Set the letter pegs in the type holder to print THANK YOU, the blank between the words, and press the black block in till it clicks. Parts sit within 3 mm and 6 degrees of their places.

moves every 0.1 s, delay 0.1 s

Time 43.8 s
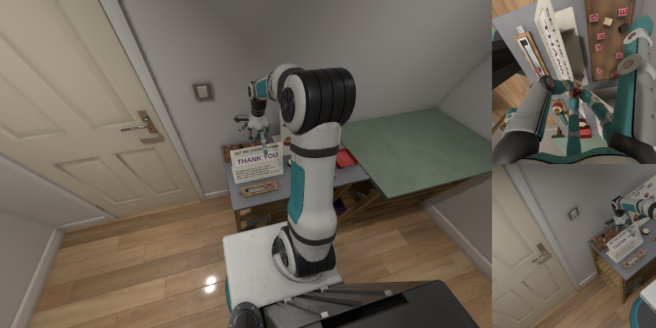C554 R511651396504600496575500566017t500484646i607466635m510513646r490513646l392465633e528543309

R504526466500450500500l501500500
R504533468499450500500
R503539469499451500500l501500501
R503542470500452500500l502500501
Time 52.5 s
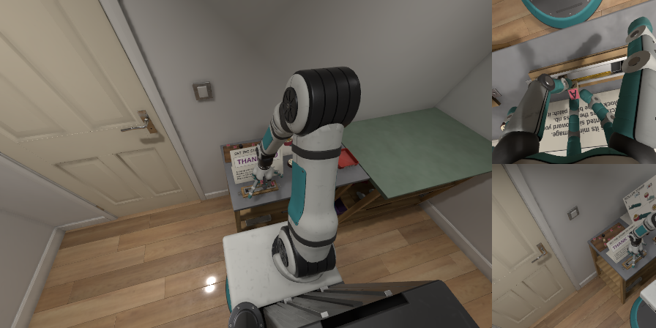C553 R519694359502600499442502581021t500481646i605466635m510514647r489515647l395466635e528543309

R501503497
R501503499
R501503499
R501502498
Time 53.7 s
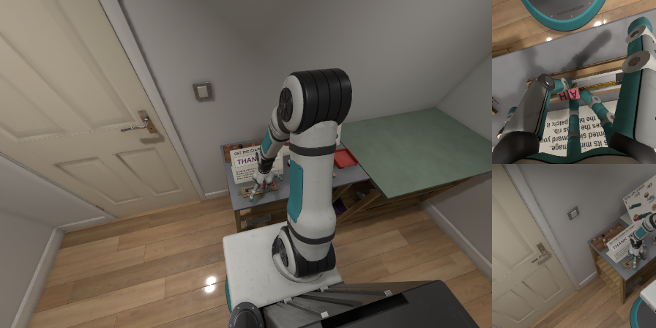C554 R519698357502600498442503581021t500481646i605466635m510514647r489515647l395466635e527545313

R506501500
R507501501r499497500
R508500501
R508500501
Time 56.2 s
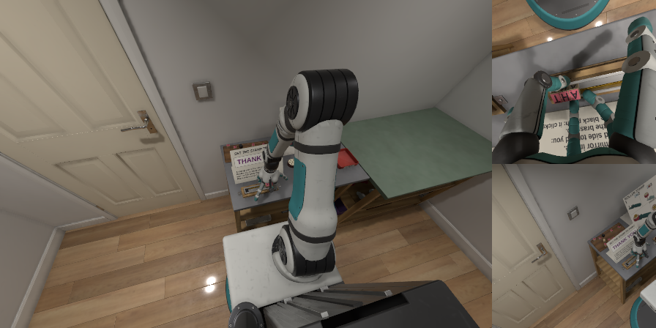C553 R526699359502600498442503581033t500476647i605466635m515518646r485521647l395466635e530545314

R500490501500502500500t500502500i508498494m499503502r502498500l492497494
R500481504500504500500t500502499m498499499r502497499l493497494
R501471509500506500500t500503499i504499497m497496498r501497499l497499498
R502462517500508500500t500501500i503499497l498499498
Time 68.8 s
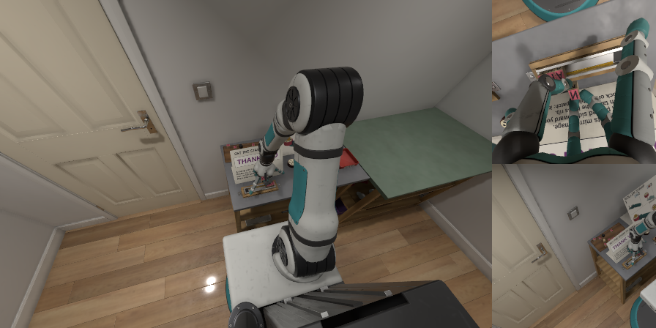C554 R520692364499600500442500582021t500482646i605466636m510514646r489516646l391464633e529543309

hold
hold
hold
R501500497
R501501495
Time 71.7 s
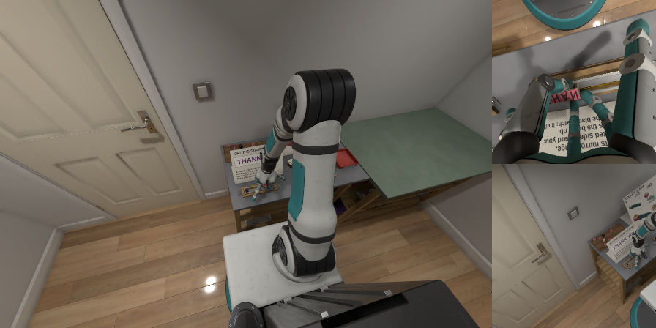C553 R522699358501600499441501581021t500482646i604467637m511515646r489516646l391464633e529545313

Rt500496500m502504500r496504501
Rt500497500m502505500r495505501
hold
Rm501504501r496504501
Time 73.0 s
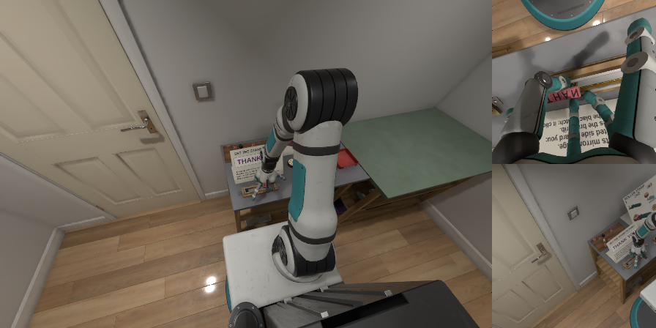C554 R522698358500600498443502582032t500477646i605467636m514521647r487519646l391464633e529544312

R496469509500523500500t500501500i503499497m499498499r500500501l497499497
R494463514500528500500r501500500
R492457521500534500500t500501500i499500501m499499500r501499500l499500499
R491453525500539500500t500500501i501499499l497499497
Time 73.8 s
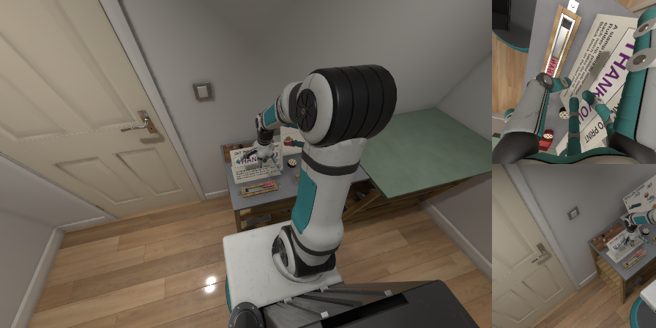C553 R515665374500600499534501594027t500479646i612463630m513519646r488517646l390464631e530537297

R486477541500549498500r500501500
R486487542500550499500l497499497
R486495543500550499500
R487500543500550498500
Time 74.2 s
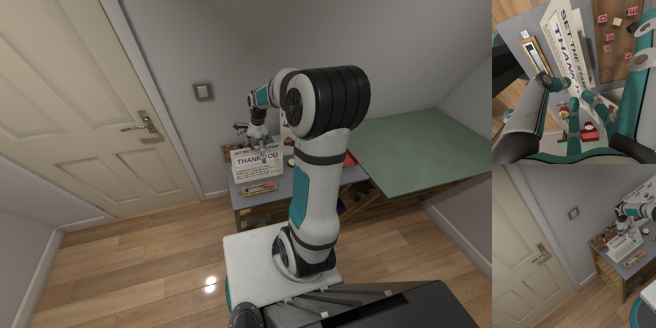C554 R509654392502600499588499547027t500479646i613463629m513518646r488517646l389464631e527541306

R487505542499549498500
R487510540500547499500
R489521533500543500500
R491531525500538500500
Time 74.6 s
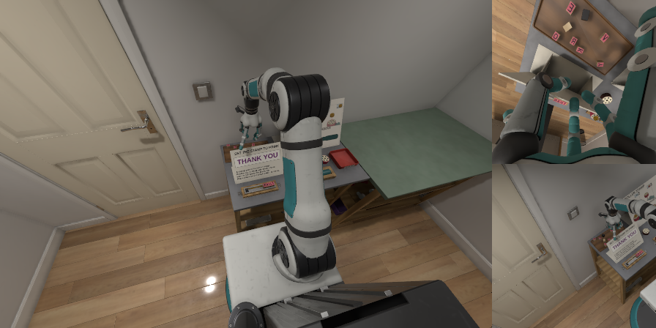C554 R504656408503600495599496484027t500479646i613463629m513518646r488518646l389464630e523553322

R494543516500531500500
R495550508501526500500
R497550502501520500500
R499544498501515500500
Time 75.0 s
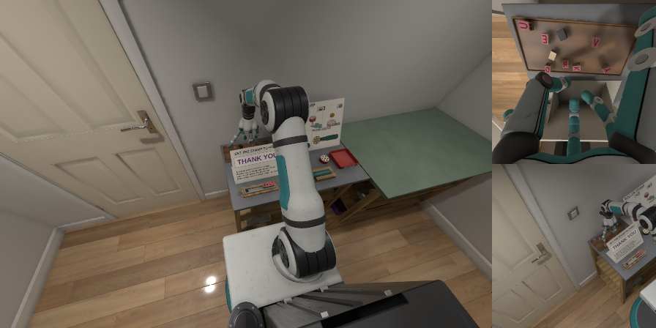C554 R499674418500600493574495433027t500479646i613463629m513518646r488518646l389464630e520565334

R500535496501512500500
R500527496501509500500
R500518496500506500500
R501511497500503500500
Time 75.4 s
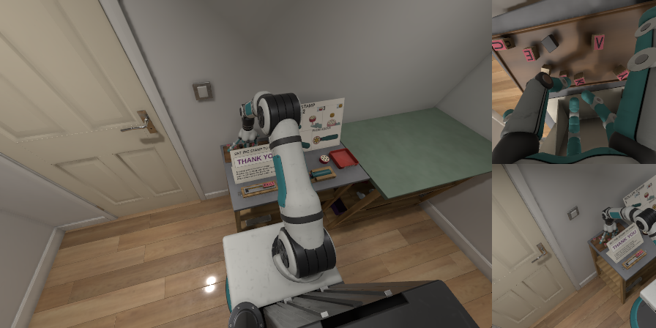C554 R499690417500600494560495420027t500479646i613463629m513518646r488518646l389464630e519571338

hold
R501500499
hold
hold
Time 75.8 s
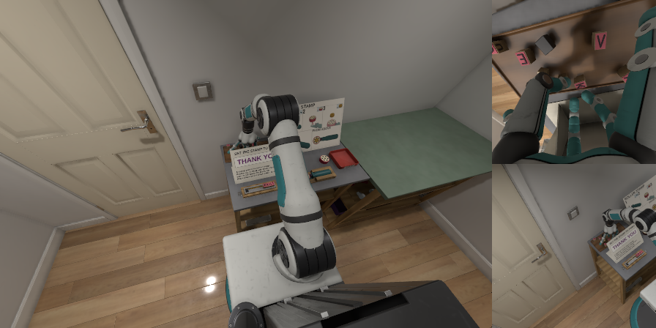C554 R499693417500600494558495418027t500479646i613463629m513518646r488518646l389464630e519572339

hold
R504501499500501501500
R507503498
R510506497
R511509498
R508511498
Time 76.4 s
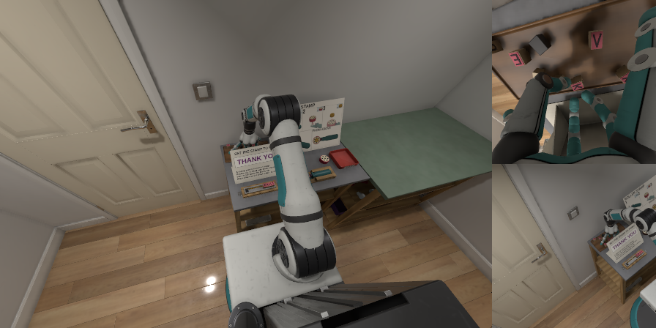C554 R500695416499600494557496418027t500479646i613463629m513518646r488518646l389464630e520572339

R503512499t500501500m500499500r500499500l499500499
R501509499t500505500m498496500r502496500
R501504499
Rt500505500m497496500l498499498
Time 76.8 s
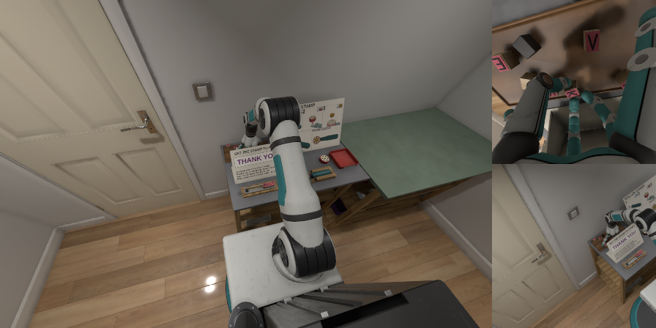C554 R503700416499600494557495418025t500480646i613463629m512517646r488517646l389464631e520575341

R501500499t500503500m497496500r503496500
Rt500502499i498501502m499499499r501499499l499499499
Rt500501500i500500501m499499500r500499500l498499498
R500498500t500502499m499499499r501499499
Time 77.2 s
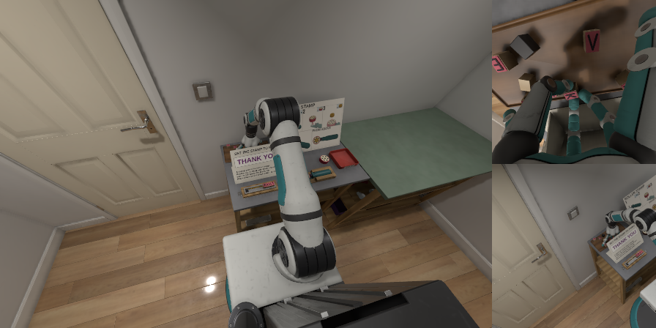C554 R503701416499600494557496418016t500484647i613463629m510513647r490513647l389464631e520575341

R500494500500499500500i497501502l500501500
R499489500500498500500i497501503l502501502
R498480502500495500500
R497471503500492500500i500500499l503501503
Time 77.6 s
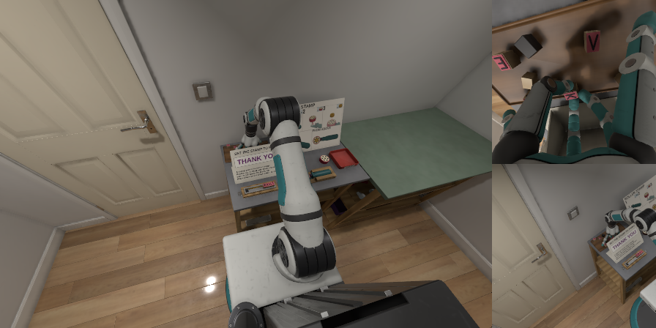C554 R502699416499600494558495419016t500485646i609465633m509513646r490513646l389464631e520574340

R496461503500489500500l502501502
R494452503500487500500
R492446501500484500500i498501502
R490444498500480500500i498500502
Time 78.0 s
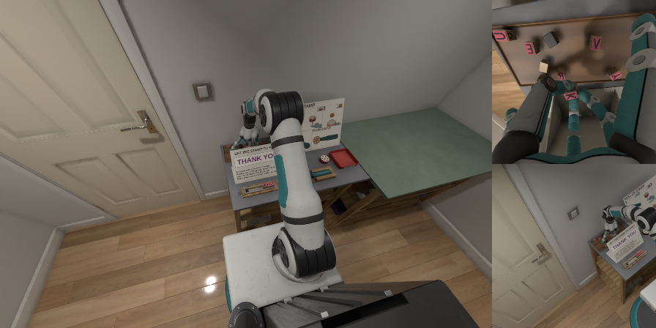C554 R501686417500600494568496427016t500485646i608465633m509513646r490514646l391465633e520568336

R490446492500475500500
R492450484500469500500i498500502m498499499
R494460473499462500500
R495470463499457500500
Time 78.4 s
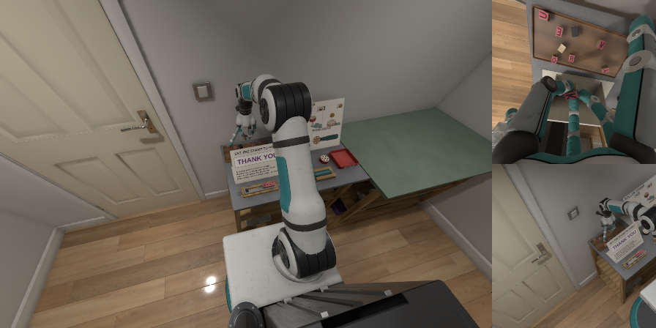C554 R496660415502600495591496459016t500485646i606465635m509513646r490513646l391465633e520558327

R497481458499454500500i501500499m499499500
R498489455499452500500i502500498m500499500
R498498456499451500500
R498505457500451500500i499500500r501498499
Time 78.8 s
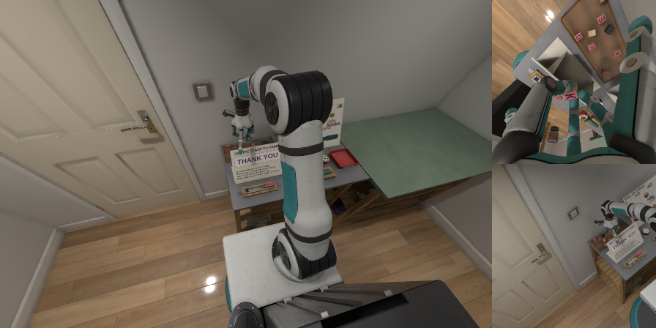C554 R494651400505600497598496517015t500485646i606465635m509513646r490513646l391465633e521546312

R498514460499451500500
R497521462499451500500
R497527464499451500500
R496529465499451500500
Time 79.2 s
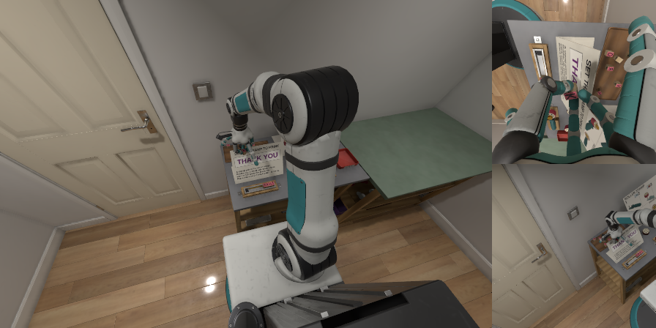C553 R493657381506600501554495584015t500485646i605465635m509512646r490513646l391465633e522540300

R496531466500451500500m499499499
R496532466500451501500
R497533466499451501500
R497533466499452500500
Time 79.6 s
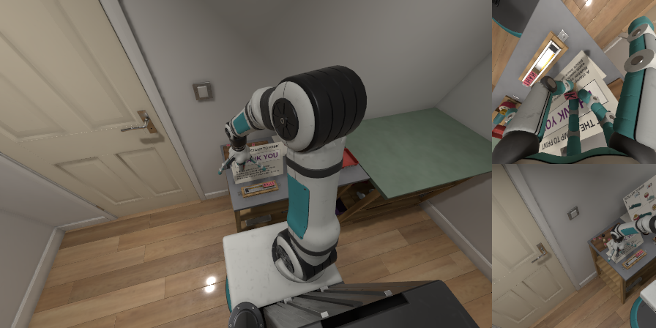C553 R491669368505600505492496600015t500485646i605465635m509512646r490513646l391465633e522538296

R497533466500452500500
R497533467500451500500
R497531469500454501500
R498528472500458501500
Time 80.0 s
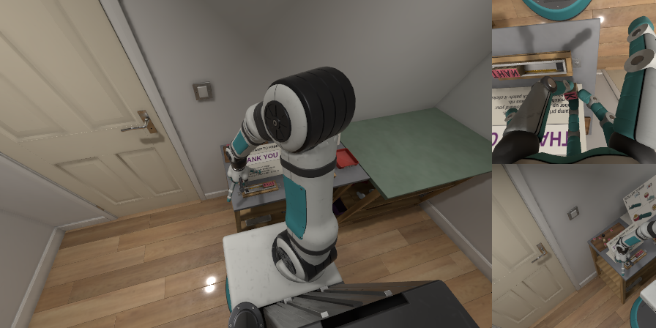C553 R489685352501600506422497562015t500485646i605465635m509512646r490513646l391465633e518539298

R499524475500464500500
R499521479500469500500
R499517484500475501500
R500513487500481500500
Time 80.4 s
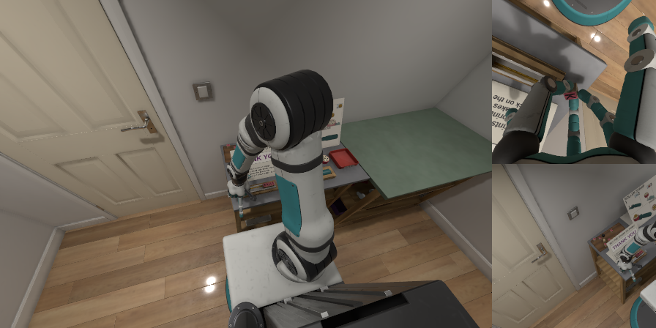C553 R488696342497600505401497517015t500485646i605465635m509512646r490513646l391465633e514542301

R501508491500487500500
R501505494500492500500
hold
hold
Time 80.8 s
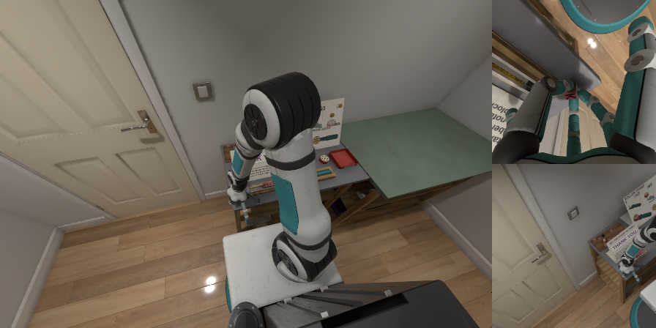C553 R487701337496600505400496491015t500485646i605465635m509512646r490513646l391465633e511544304

R501499499500500501500t500501500r501500500
Rt500499500m500501500r500501500
Rm501501500r499501500
Rt500499500r499501500
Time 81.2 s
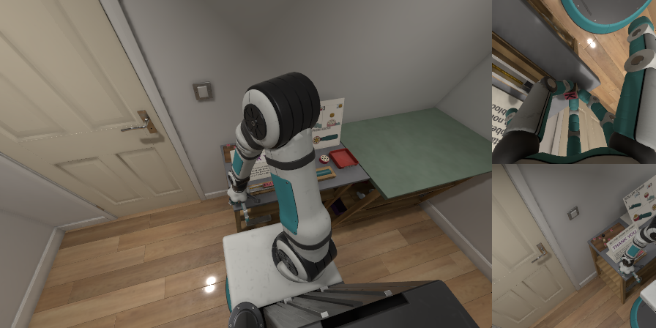C553 R487701337495600504401496489015t500485646i605465635m509512646r490513646l391465633e511544304

Rt500498500m501501500r499501500
Rt500496500i501500499m502503500r498503500l499500499
Rt500492500i504499497m505506501r496506500l498499498
Rt500492500i505499496m505507501l497499497
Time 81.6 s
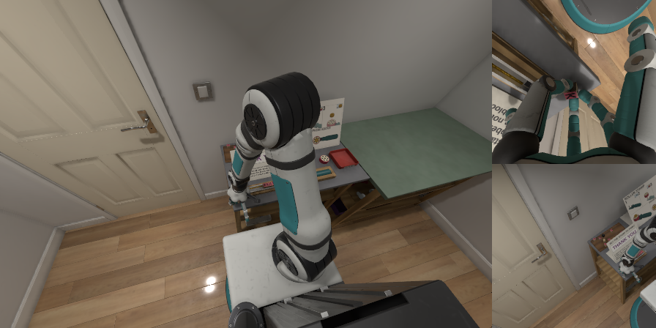C553 R487701337495600504401496489018t500483646i605465635m510513646r489515646l391465633e511544304

hold
Ri504499497
Rl496498496
Ri502499498
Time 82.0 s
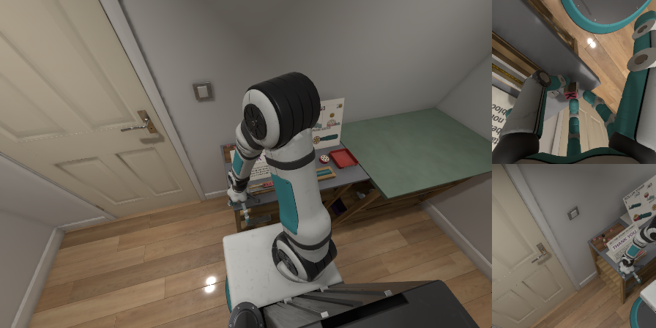C553 R487701337495600504401496489034t500475646i611464630m515520647r485520646l391465633e511544304

hold
Rl497499497
hold
Ri501500500
R501499500500501500500
R501499501500505500500
R501500503499511500500
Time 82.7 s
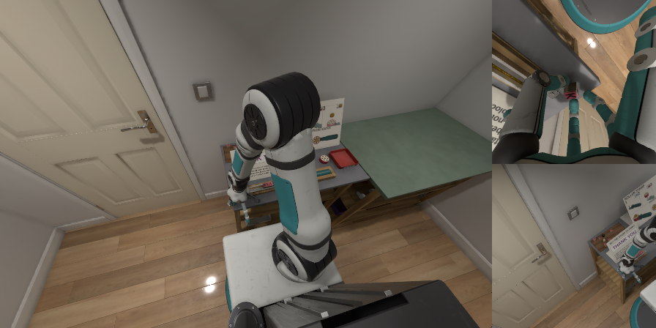C553 R487701337495600504401496490034t500475646i613463629m515520647r485520646l389464631e511544304

R501500503499521499500
R501499502499530499500
R500499501499532499500
R500499500499531500500
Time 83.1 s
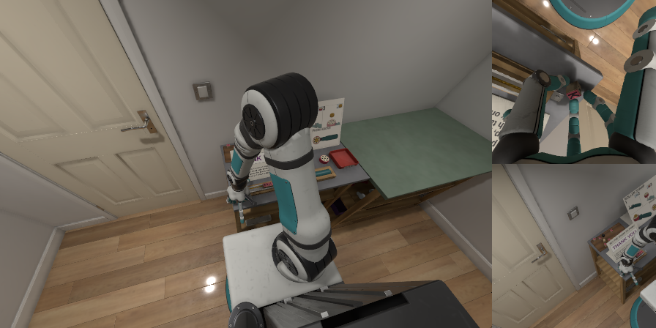C553 R487701338498600504402497519034t500475646i613463629m515520647r485520646l389464631e511544304

R501499499499530500500
R501499499499529500500
R501500499499529500500
R501500499499529500500
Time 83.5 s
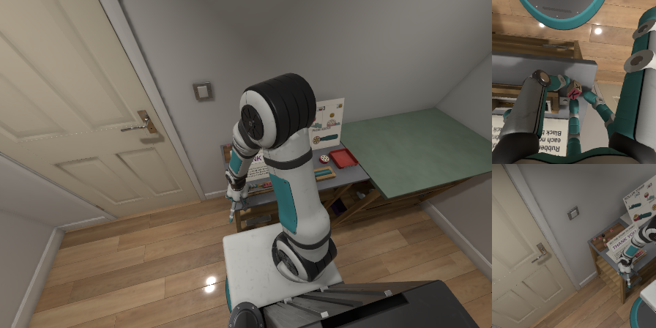C553 R487701338500600503417498556034t500475646i613463629m515520647r485520646l389464631e510545304

R501499500499529500500
R501499500499530501500
R501499500499532501500
R501499500499532501500t500501500m499499500r501499500
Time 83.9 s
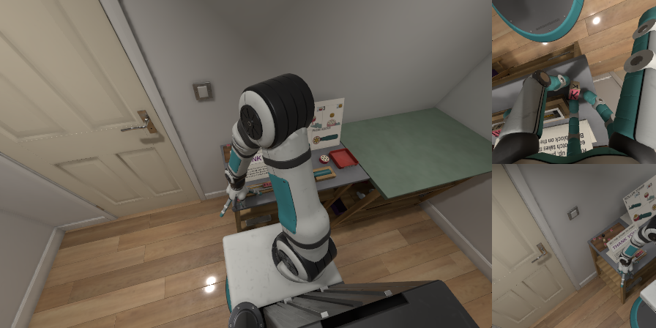C553 R487701338501600501449499586034t500475646i613463629m515520647r485520646l389464631e510545305

R501499500499525501500t500505500m497496500r503496500
R501499499500516501500
R501499499500508500500t500505500m497496500r503496500
Rt500505500m497496500r503496500
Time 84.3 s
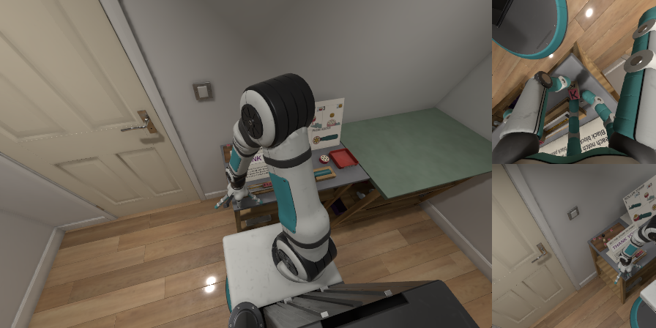C553 R487701338500600500490500599028t500478646i613463629m513518647r487518647l389464631e510545305

Rt500502499i499500501m498498499r501498499l499500499
Rt500502499i498501502m498498499r501498499l501500500
Rt500502499i497501503m498498499r501498499l501500501
R501496500l501500501
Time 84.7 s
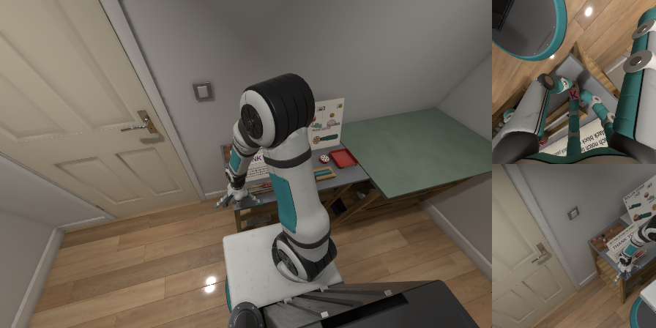C553 R487701338500600500492500600022t500481646i613463629m511515647r489515646l389464631e510545305

R502491501500499500500i498501502m499499500
R508485505500496500500r502498499
R515480510500493500500i499500501
R524480518500488500500
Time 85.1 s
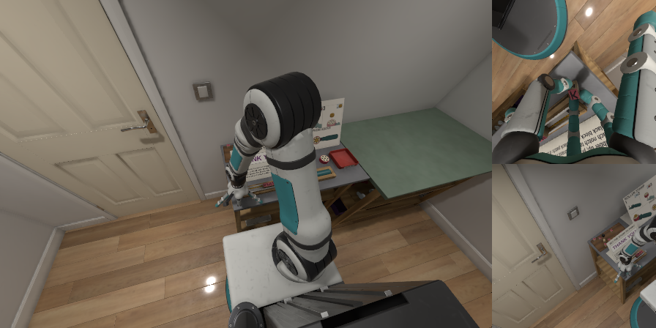C553 R489698339500600500489500599021t500481646i610465632m511515647r489515646l391464633e513543303

R531484526500484500500
R538490533500480500500
R543495536500478500500
R540499532500479500500
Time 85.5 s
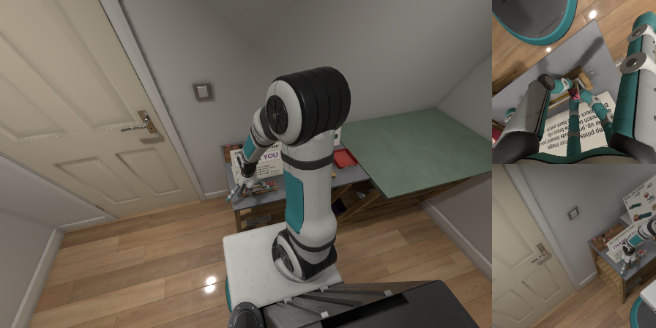C553 R501691350500600500467500594021t500481646i609464633m511515647r489515646l391464633e521541303

R532500526501483499500
R522501517501489499500
R513500510501493499500
R507500504
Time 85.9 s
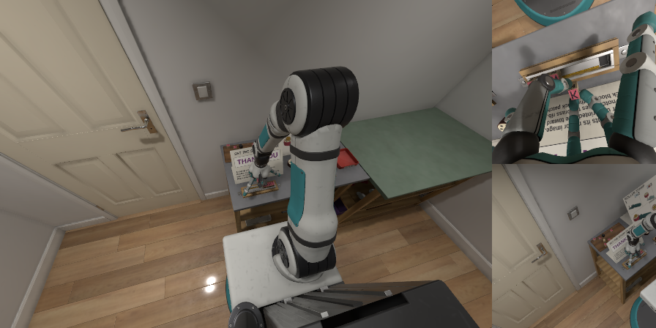C554 R514691362499600500445500583021t500481646i609464633m511515647r489515646l391464633e527543308

hold
R501499500500500500500
R500499499
hold
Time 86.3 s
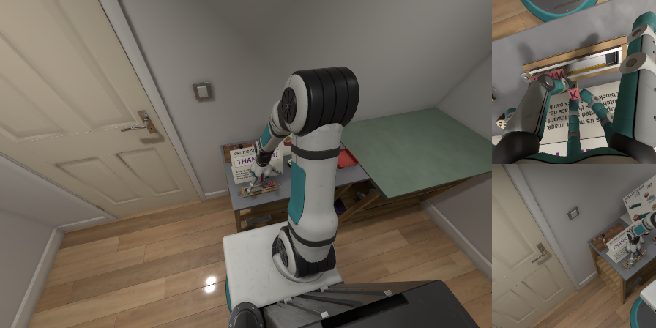C554 R516692363500600500442500582021t500481646i609464633m511515647r489515646l391464633e527543309

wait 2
R501500498
R502500495
R503502491499500500500
R503504488
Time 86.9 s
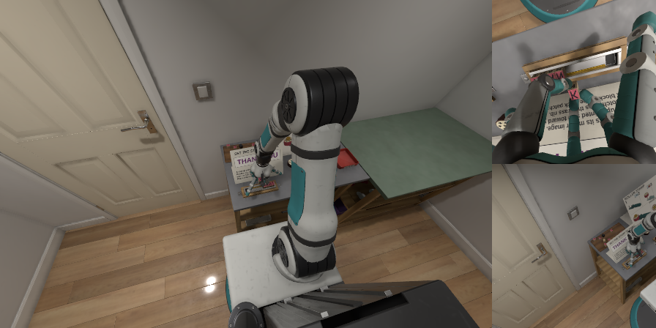C554 R516692362500600500442500582021t500481646i609464633m511515647r489515646l391464633e527543309

R503507488
R503508490
R502506494
R501503497499500501500
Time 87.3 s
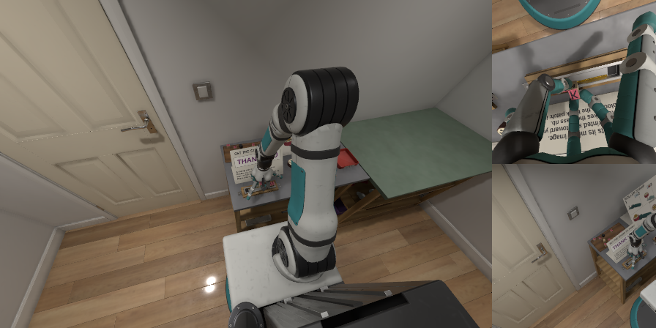C553 R517694358500600499442501582021t500481646i609464633m511515647r489515646l391464633e527543309

R501503498
R501503499500500500500
R501502498
hold
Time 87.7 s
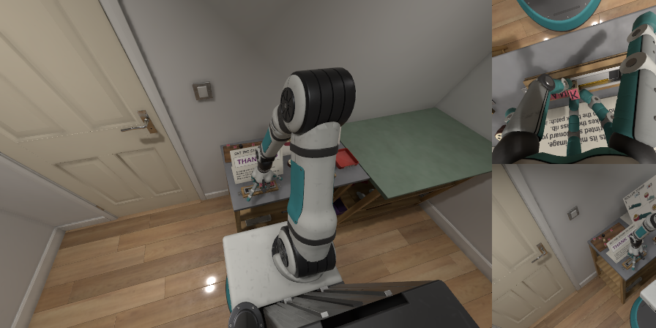C554 R517697357500600498442501582021t500481646i609464633m511515647r489515646l391464633e527544311

R501500497
R501501498m499498499r501498499
R501502499
R501504499
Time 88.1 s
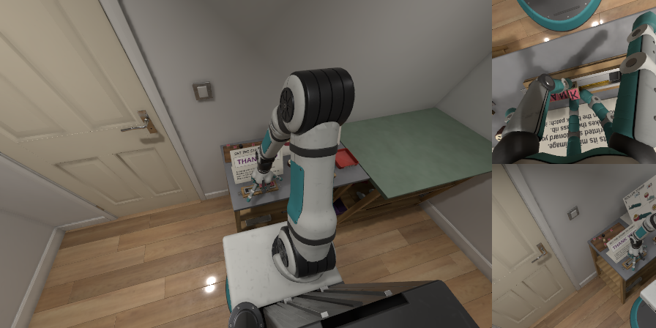C553 R517697356500600498442501582021t500482646i609464633m511515647r489515646l391464633e527544311

R502504499
R502503500
R503501500
R503500500m499499499r500499500
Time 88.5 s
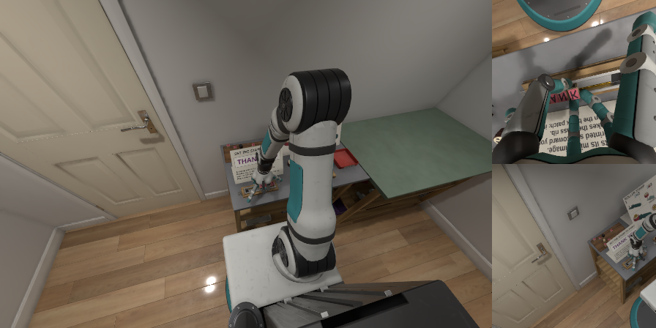C553 R517699357500600498442501582020t500481646i609464633m511514647r489515646l391464633e527545313

R503500500t500501500m499500500
R503500500t500499500m500501500r499500500
Rr499501500
Rm501501500
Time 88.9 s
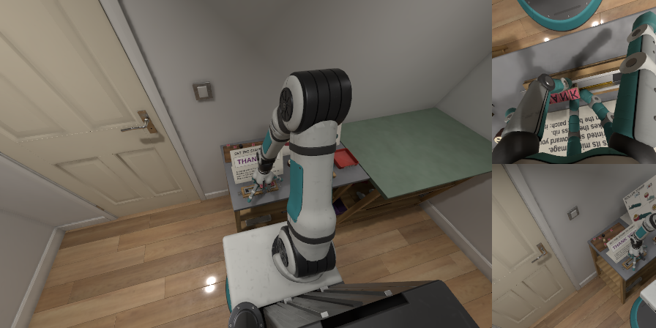C553 R518699357500600498442501581021t500481647i609464633m511514647r490515646l391464633e527545313

Rt500499499m501502500r498502500
Rt500497500m502504500r497504501
Rt500496500m503505500r496505501
Rt500498500r496505501
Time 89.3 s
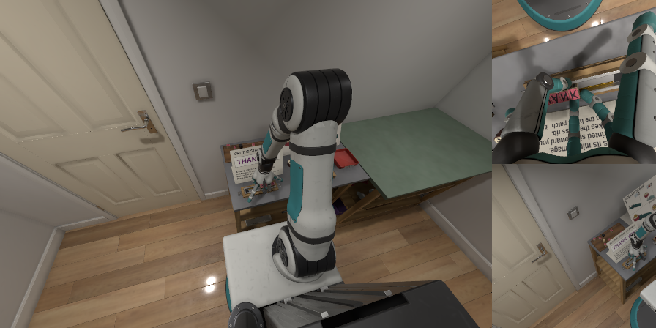C553 R518699357500600498442501582024t500479646i609464633m512515646r489516645l391464633e527545313

Rt500499500m503505501
hold
Rr500499500
Rm502503502r501498500
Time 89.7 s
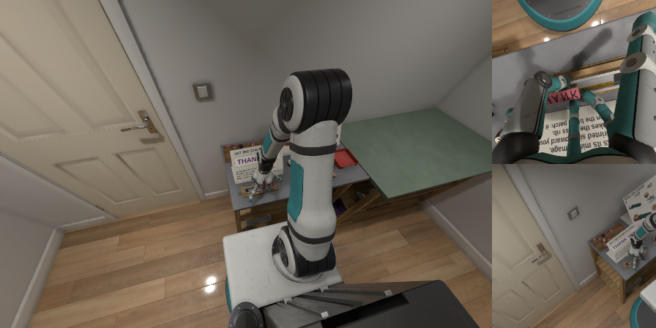C553 R518699357500600498442501582031t500477646i609464633m514517646r486520646l391464633e527545313

hold
Rr501499500
Rm501503502
R500496499
R499491500500501500500
R497481502500502500500i501500499m501501500l499500499
R495473505500503500500i502499498m500499499l498499498
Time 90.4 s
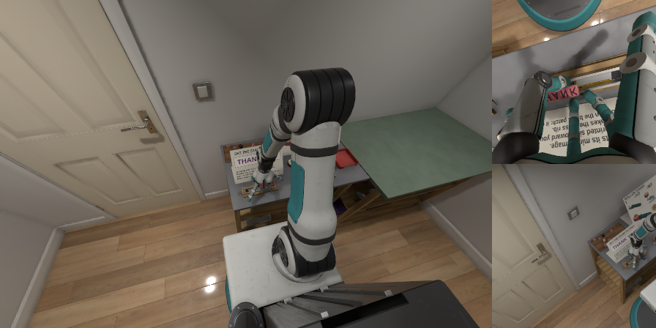C554 R518696357500600498443501582032t500476647i609464633m515521648r486519646l391464633e528544311

R492465513500504500500i503499497m499499499l497499497
R489460520500504500500
R486456527500504500500i504499496l496499496
R485456530500505500500
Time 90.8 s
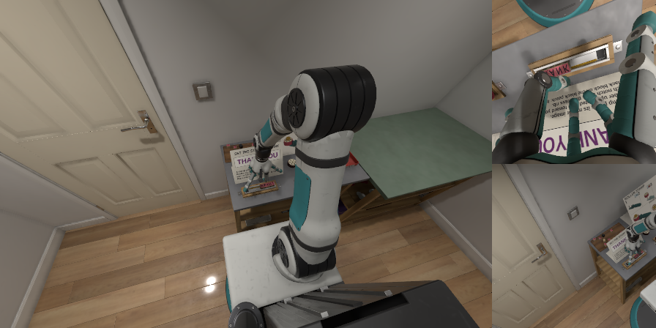C553 R514681364500600499448501585032t500476647i609464632m514520647r487519646l391464632e528540302

R485457532500505501500r500501501
R485458534499505501500l497499498
R484460536499505500500
R483465539499505500500l497499497
